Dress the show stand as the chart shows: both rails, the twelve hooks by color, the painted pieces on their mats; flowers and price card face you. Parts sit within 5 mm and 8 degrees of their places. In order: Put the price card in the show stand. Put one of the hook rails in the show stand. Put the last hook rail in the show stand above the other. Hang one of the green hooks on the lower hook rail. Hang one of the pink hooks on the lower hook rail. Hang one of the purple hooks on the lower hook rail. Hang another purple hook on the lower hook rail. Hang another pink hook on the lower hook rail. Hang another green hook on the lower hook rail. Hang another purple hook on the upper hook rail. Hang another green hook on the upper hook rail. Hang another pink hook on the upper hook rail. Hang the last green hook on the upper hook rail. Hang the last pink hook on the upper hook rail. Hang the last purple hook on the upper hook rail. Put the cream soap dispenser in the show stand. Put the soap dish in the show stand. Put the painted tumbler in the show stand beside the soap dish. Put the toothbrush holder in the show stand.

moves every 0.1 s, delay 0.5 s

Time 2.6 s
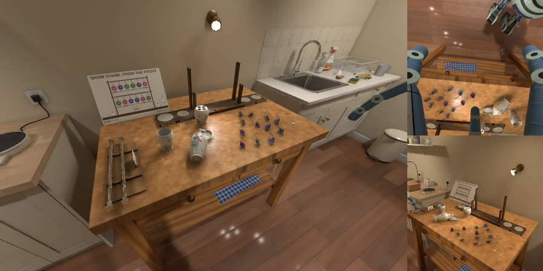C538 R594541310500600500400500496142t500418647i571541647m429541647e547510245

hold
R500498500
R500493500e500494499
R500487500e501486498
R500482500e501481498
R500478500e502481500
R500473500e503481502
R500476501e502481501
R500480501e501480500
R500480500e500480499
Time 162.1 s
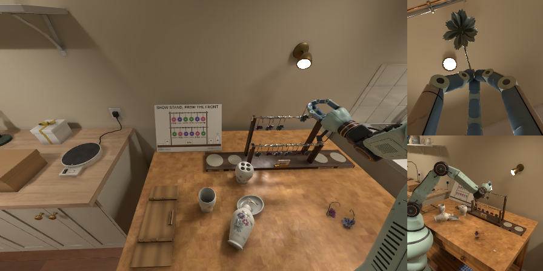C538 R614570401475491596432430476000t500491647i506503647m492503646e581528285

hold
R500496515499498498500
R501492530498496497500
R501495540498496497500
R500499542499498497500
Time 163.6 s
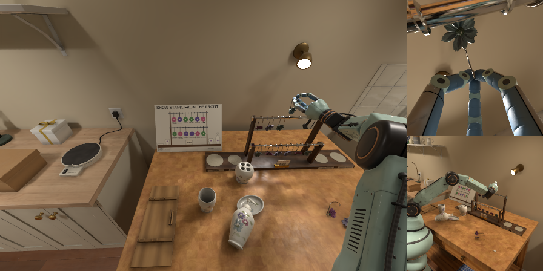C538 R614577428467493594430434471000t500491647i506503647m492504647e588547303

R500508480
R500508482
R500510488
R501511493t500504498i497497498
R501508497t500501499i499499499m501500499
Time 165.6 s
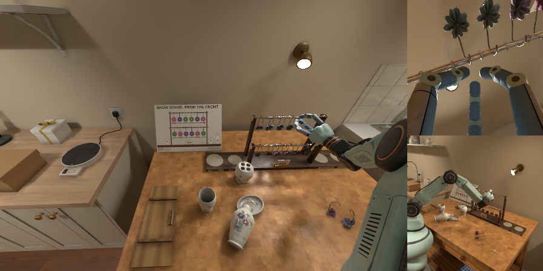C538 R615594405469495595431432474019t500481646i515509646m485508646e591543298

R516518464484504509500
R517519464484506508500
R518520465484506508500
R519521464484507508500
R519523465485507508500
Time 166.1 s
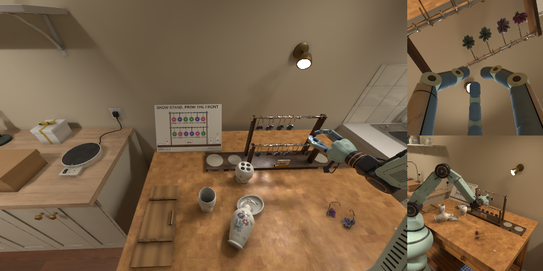C538 R622601381476516596441419499020t500482647i515509646m485509647e589531284

R519523465485507507500
R519524467485508507500
R519525468485508507500
R519527470485508507500
R519529471484508506500
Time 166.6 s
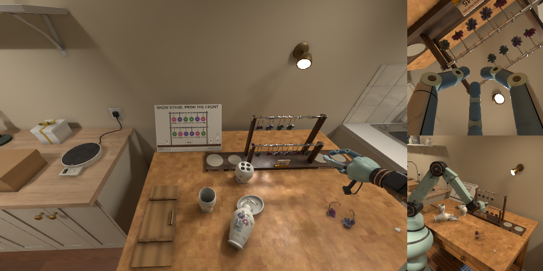C538 R632613361483540590457415530020t500482647i515509646m485509647e590526275

R518530474484508506500
R517532477484508505500
R514538483485506505500
R512543490486504505500
R507541501490502504500
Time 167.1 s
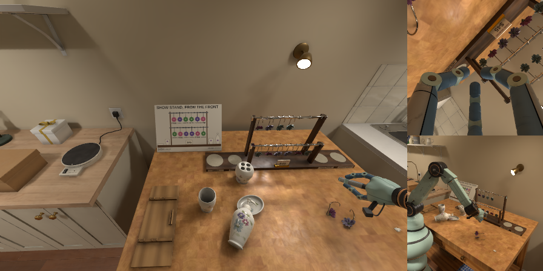C538 R643628343489562578475422558020t500482647i515509646m485509647e594527270

R501531509495499503500
R499517508
hold
hold
hold
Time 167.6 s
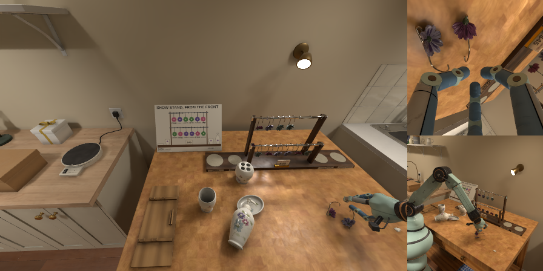C538 R651649333489579560490439579020t500482647i515509646m485509647e603534272

hold
hold
hold
hold
R502509507499499500500
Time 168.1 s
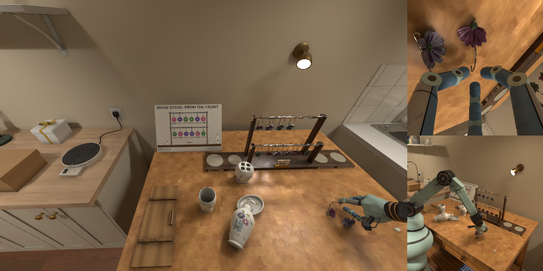C538 R651655335487581558490441580020t500482647i515509646m485509647e607539276

R505517514t500505500i497498501m504498500
R503518514
R500512508t500505500i496497500m504498500
R499505503t500505500i495497500m505497500
Rt500505500i495497500
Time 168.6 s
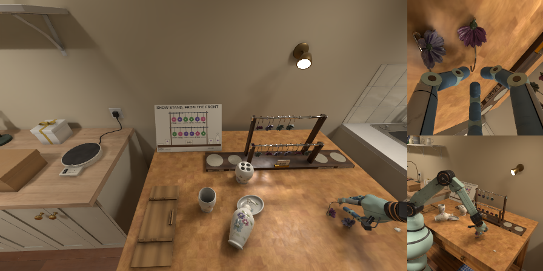C538 R651655336487581558490441580020t500482647i515509646m485509647e607539276

Rt500505500i495497500m505497500
Rt500505500i495497500m505497500
Rt500505500i495497500m505497500
Rt500503498i495497497m504498497
Rt500503497i495497496m505497496
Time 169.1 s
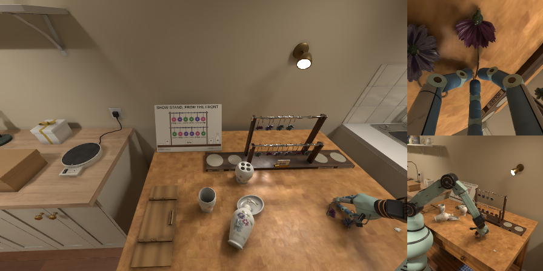C538 R652662340486581557489442580008t500489647i511506647m490506647e610545281

hold
Rm504498497
hold
R500498501
R500486501501500499500
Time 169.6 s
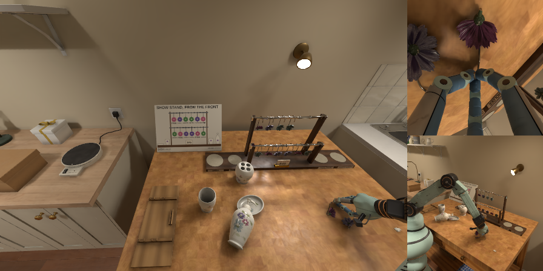C538 R652662340486581557489442580000t500492647i507504648m493504648e610545281

R500471501502500497500
R498459504505499495500
R497453508508498494500
R497451512512497493500
R497454515514496492500
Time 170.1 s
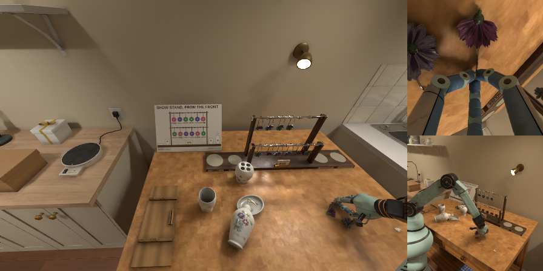C538 R652661341486581557489441580000t500493646i507504647m493504646e610545280

R496458516515496491500
R495461517515497491500
R494463518515497491500
R494464519515497490500
R495464521515496489500
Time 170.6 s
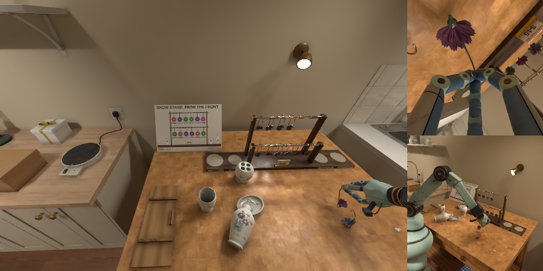C538 R651637345493573568480432570000t500493646i508504647m493504646e600533275

R495465521514497489500
R494467522514497489500
R493467523514498489500
R494468523514498488500i494499497m503498499
R494469524513498488500
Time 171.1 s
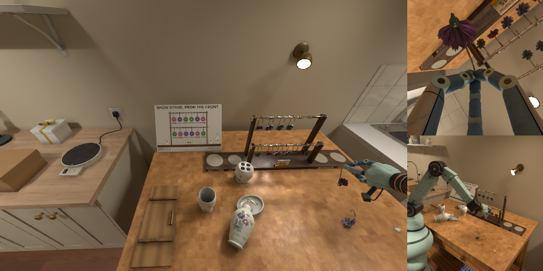C538 R648615355500552585462421548000t500493646i508504647m493504646e592526272

R495471524513499488500
R494472525514500488500
R494474526513501488500
R494474527513501487500
R495475529513502487500
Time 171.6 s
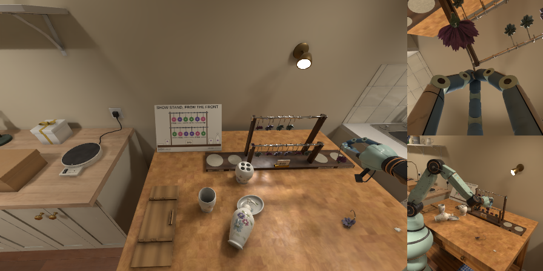C538 R644596368504528596442422525000t500493646i507504647m493504646e586523272

R495478530513503488500
R495479535513502488500
R496480540512501488500t500502499i496497497m505498497
R497485539509500491500
R498492531506498495500
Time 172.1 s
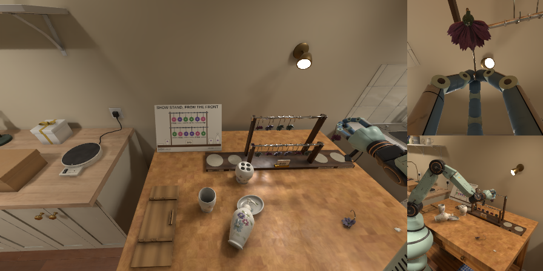C538 R641580383508503600425434508000t500493646i507505647m492504647e584524277

R499497518504498498500
hold
hold
hold
R499496515501501501500
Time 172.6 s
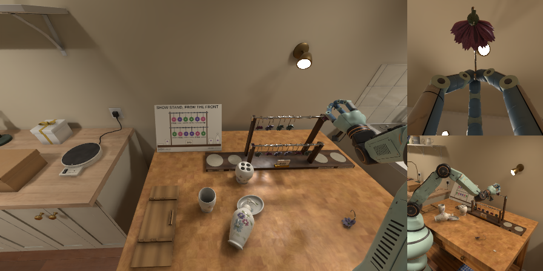C538 R639569402508481598413450497000t500493646i507504646m493504646e585531288

R499493531502501501500
R498496540501501501500
R498501541501501501500
R499509535
R499517528
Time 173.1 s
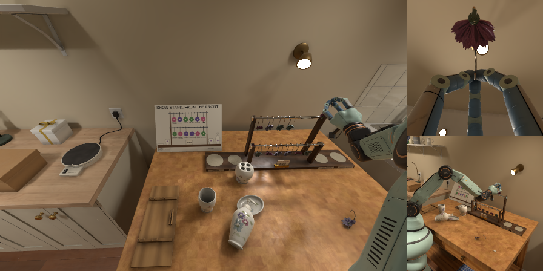C538 R639569406507478597413451495000t500493646i507504646m493503646e587534291

R499523517
R500526507
R500525498i495498498m504499499
R500525492
R501523488
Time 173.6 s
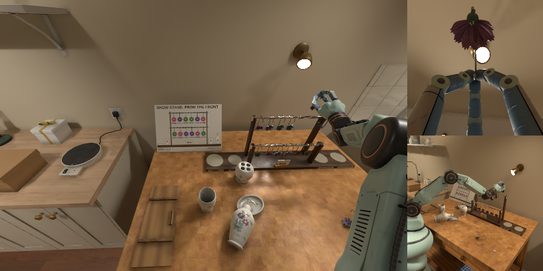C538 R638569426508476597414449495000t500493646i507504646m493503646e588544301

R501521486
R502515483500499500500
R504510480500498500500
R507507481500496500500
R509508484500496500500
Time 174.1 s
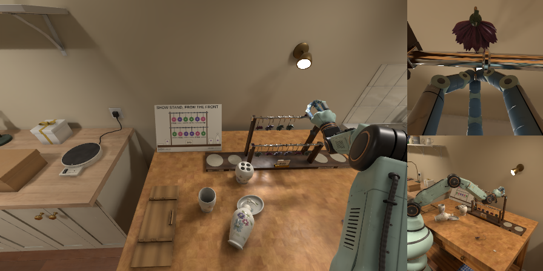C538 R638583427508476597414449495000t500493646i507504646m493504647e590552306

R507510490500497500500
R504511495500497500500t500502499i496498498m503499498
R501508498t500501500i499499500m501500500
Rt500499500i501501500m499501500
Rt500497500i503502500m497502500
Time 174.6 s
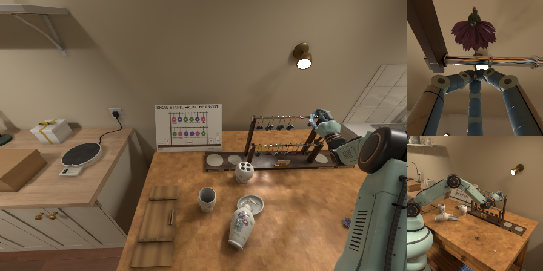C538 R640590417505476597414449492000t500493646i507504647m493504647e593552304

Rt500495500i504503500m495503500
Rt500494500i504503500m495503500
Rt500496500i503502500m497502500
hold
hold
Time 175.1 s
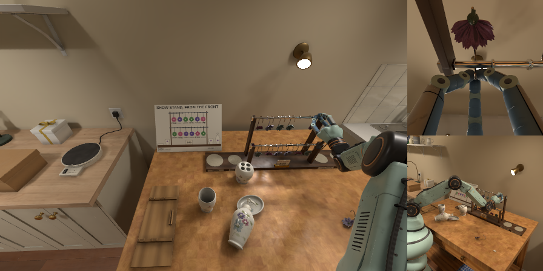C538 R642594415502476597414449489002t500492646i508505647m492504647e596554304

hold
hold
hold
hold
hold
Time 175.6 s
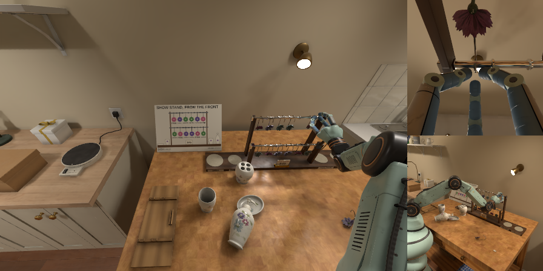C538 R642594415502476597414449489013t500486646i513508647m488507647e596554304

hold
hold
hold
hold
hold
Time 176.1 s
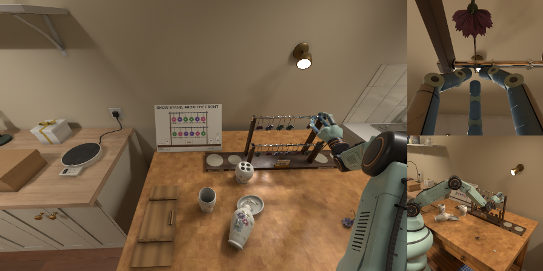C538 R642594415502476597414449489013t500486646i513508647m488507647e596554304

hold
hold
hold
hold
hold
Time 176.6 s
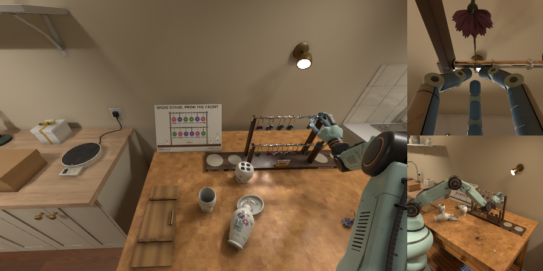C538 R642594415502476597414449489013t500486646i513508647m488507647e596554304

hold
hold
hold
hold
hold
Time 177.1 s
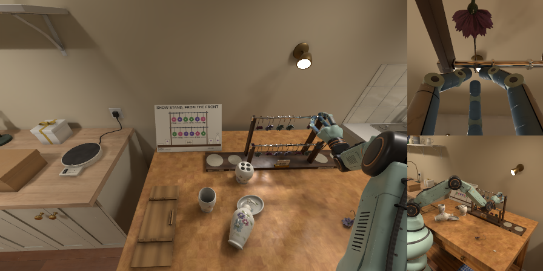C538 R642594415502476597414449489013t500486646i513508647m488507647e596554304

hold
hold
hold
hold
hold
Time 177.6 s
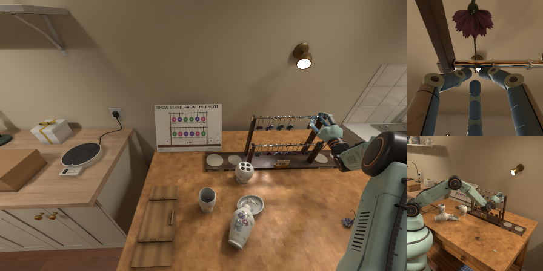C538 R642594415502476597414449489013t500486646i513508647m488507647e596554304

hold
hold
hold
hold
hold
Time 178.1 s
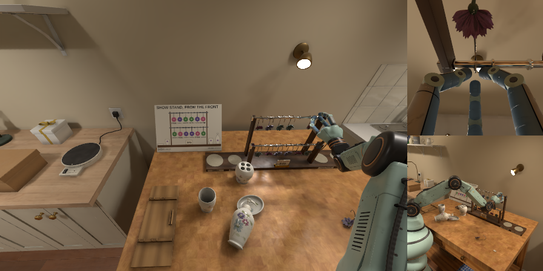C538 R642594415502476597414449489013t500486646i513508647m488507647e596554304

hold
hold
hold
hold
hold
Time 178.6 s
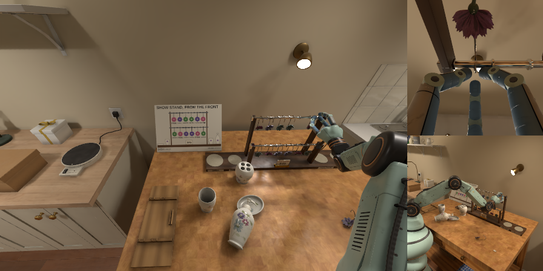C538 R642594415502476597414449489013t500486646i513508647m488507647e596554304

hold
hold
hold
hold
R501500485499501501500t500496500i503501500m497502500
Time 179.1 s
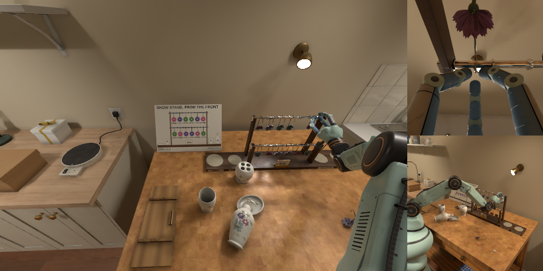C538 R642594415502476597414449489013t500486646i513508647m488507647e596554304

R502501468498502502500
R501502459493504504500
R500505458488506506500
R500506463486507507500
R500508469485507507500
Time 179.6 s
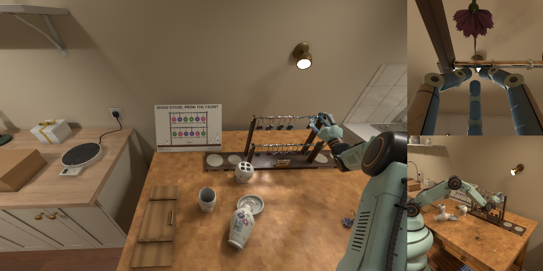C538 R642594414502477597415449489013t500486646i513508647m488507647e596554304

R500510474484507506500
R499510477484507506500
R499510479483508506500
R500511480483508505500
R499512479483508505500
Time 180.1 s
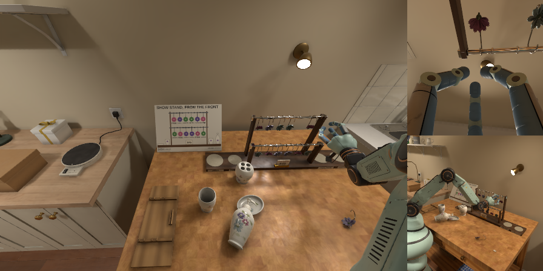C538 R643597394514495599420441508020t500482646i516509647m485509647e592539292

R499513479484509505500
R500514479484509504500
R500515479484509504500
R500516479484510504500
R500516480484509504500
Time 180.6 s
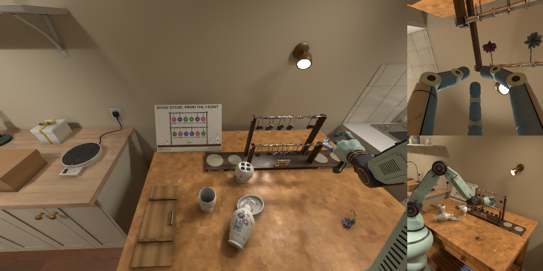C538 R643604381527527593430439538020t500482646i516509647m485509647e583526282

R500517480484509504500
R500518480484510503500
R500519480484510502500
R501519481484510502500
R501519482484510502500
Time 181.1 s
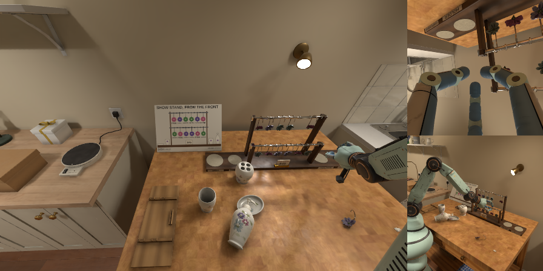C538 R643613368538555575444450566020t500482646i516509647m485509647e575521276

R501519483484510501500
R502519484483510501500
R503519484483511501500
R503519485484511500500
R504519486485510499500
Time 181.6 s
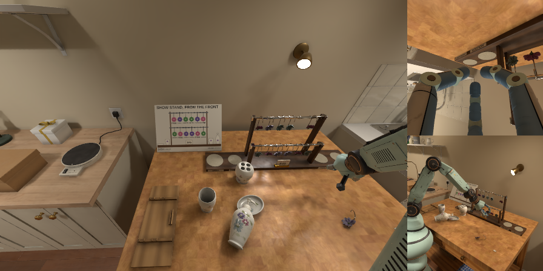C538 R644624357546575547460470587020t500482646i516509647m485509647e573520276

R505521486484510498500
R507523486484511498500
R509527485484511499500
R512531483485510499500
R515532484489508500500
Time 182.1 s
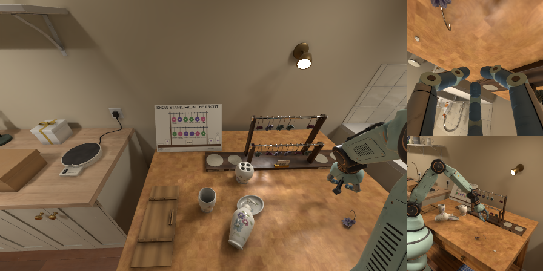C538 R645634347551585513479497598020t500482646i516509647m485509647e574524284

R515528487494506501500
R508515493
R502505498
hold
hold
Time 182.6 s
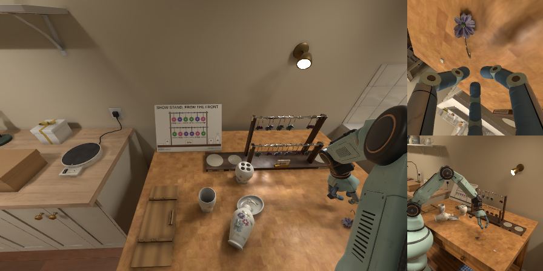C538 R650649337552583479498526597020t500482646i516509647m485509647e581536297

R508505499500502500500
R515510498500503500500
R516512497500503500500
R512512497501503500500t500504500i495497500m504497500
R509511497
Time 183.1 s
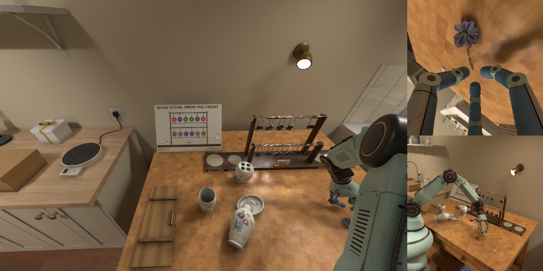C538 R653655335550583475501529596020t500482646i516509647m485509647e586542301

R506509497t500504500i495497500m505497500
Rt500504501i495497500m505497500
R500501499t500504501i495497500m505497500
Rt500505500i495497500m505497500
Rt500506499i495497499m505497499
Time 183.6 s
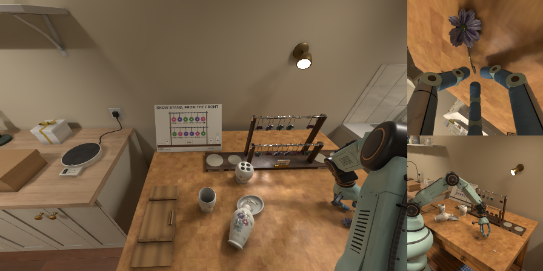C538 R660660333548583473506528596016t500484646i514508647m486508647e590547302

Rt500506499i496498499m504498499
Rt500503498i495497497m504498497
Rt500503498i494497496m505497497
hold
Ri496497497
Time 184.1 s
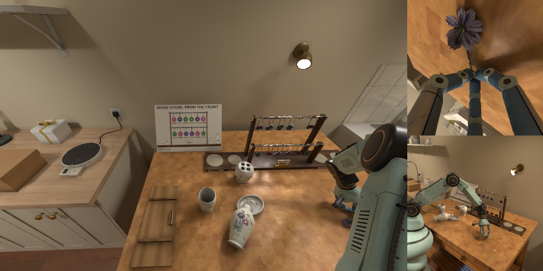C538 R661662333549583473506528596002t500490647i507504648m493504647e592548303

hold
R500498500
R500485501501500499500
R499470502503500498500
R496458505507497498500
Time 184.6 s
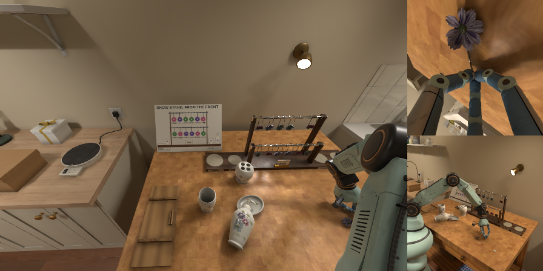C538 R661662333549583473506528596000t500491647i506503647m494504647e592548303

R494454508511494498500
R493457510513492498500
R492461511515491498500
R492467512515490498500
R492470513515490499500
